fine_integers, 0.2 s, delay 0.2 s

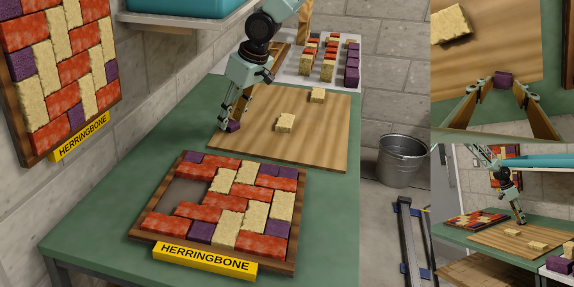R 919 -212 53, 28 -12 -95, 40 92 0, 66. Base. Camera 621 846 622, 27 -81 -52, -95 -32 1
91946,-21156,5326,5775,27757,-865,6643,0,0,0

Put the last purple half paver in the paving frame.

91830,-21183,5340,5765,27749,-868,4040,1,5,0
